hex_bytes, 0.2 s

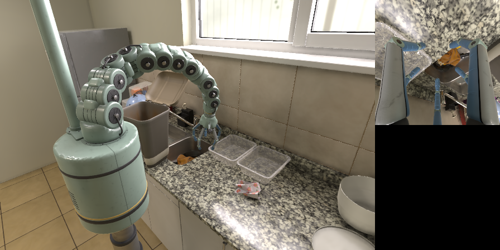R 74 651 1074, -8 97 22, -56 -23 79, 105, tips 0 -59 192, 56 -18 192, 35 48 192, -35 48 192, -56 -18 192. Camera 790, -2 45 89, 100 5 0

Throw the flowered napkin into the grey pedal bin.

7E35C07898947EF8546BF800800800800800800800800800800800800800800800
